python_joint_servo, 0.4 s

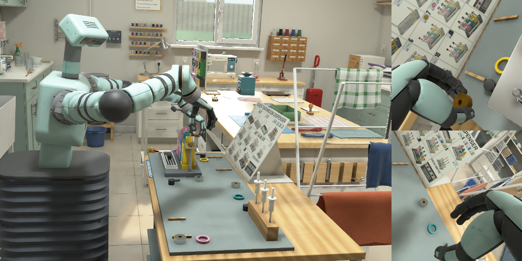R joints 77 87 -50 115 110 -80 54, 494 -262 275, 0 0 -100, 94 34 0, 45, tips 13 10 104, 20 68 105, 5 68 105. L joints 58 68 -48 96 89 -65 36, 577 276 112, 0 0 -100, -92 39 0, 19, tips 13 -22 105, 20 -52 105, 6 -54 106. Torso joints 249. Base. Camera 198 -1735 631, 18 95 -24, 98 -17 5
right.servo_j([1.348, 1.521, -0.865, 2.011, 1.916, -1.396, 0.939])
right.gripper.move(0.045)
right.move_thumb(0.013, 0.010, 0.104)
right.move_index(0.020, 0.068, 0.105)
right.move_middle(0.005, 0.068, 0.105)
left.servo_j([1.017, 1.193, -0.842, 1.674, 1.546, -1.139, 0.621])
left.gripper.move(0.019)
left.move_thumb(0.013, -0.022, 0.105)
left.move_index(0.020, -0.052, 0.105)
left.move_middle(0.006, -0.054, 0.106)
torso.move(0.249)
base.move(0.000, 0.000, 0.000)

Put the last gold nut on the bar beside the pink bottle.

left.servo_j([1.093, 1.249, -0.879, 1.848, 1.437, -1.338, 1.170])
left.gripper.move(0.004)
left.move_thumb(0.015, -0.039, 0.100)
left.move_index(0.018, -0.045, 0.103)
left.move_middle(0.005, -0.045, 0.102)
